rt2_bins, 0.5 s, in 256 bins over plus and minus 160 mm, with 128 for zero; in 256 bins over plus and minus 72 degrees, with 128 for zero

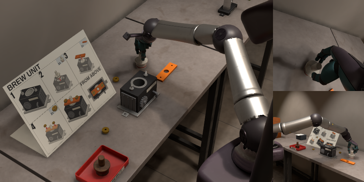R 800 -132 65, 0 0 -100, 93 -37 0, 36, tips 15 21 124, 24 73 125, 6 72 125, -10 40 66, -21 39 60. Base. Camera -382 792 1167, 60 -45 -66, -61 -79 0

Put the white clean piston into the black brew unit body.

0 128 128 128 128 128 128 228 129 143 126 127 116 127 128 118 127 128 128 126 128 128 127 128 128 128
